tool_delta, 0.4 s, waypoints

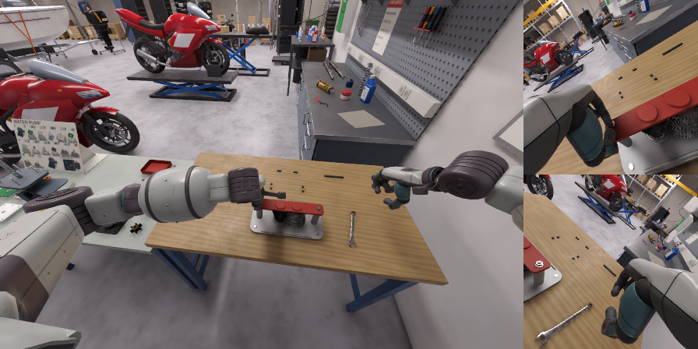R 426 491 386, 1 100 0, -14 0 99, 13, tips 24 34 133, 26 82 136, 8 54 93. L -13 556 417, 2 100 0, -4 0 -100, 0, tips 24 -43 133, 27 -70 136, 9 -56 78. Base. Camera 670, 0 70 72, 100 0 0

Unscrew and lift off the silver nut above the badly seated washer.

R499501500500500500501t500500500i501501500m500500500 L501501501501498444500t501492497i501507496m500500500 B500500500
